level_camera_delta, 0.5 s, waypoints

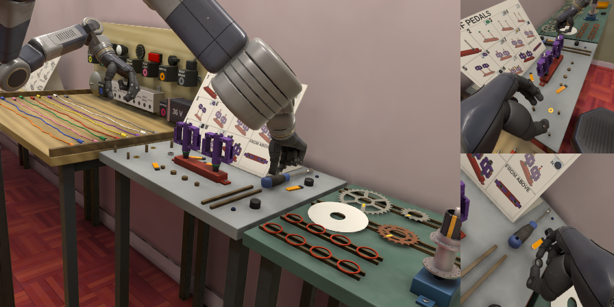R 151 327 897, 0 100 1, 50 -1 87, 6, tips 18 31 107, 18 61 108, 7 44 65, -10 41 58, -21 41 52. L -317 213 1155, 3 88 -47, -100 0 -6, 33, tips 15 -23 124, 24 -71 125, 6 -70 125, -10 -40 66, -21 -39 60. Base. Camera 390, 3 30 95, 100 -9 0

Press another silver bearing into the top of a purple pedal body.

R446410533500506500494t500505498i501494497m500500499r499502499l500501499 L500500500500500500499t500500500i500501500r500500500l500500500 B500500500
